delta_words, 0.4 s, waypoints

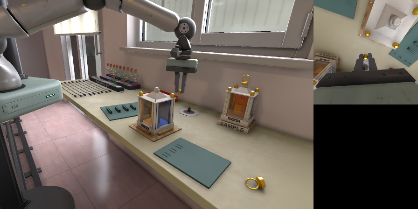R 100 164 658, 1 100 0, -93 1 36, 14. Base. Camera 1052, 2 33 94, 100 -5 0

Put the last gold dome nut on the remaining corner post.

R left 10 up 20 near 15 ccw 35 close 14 B500500500
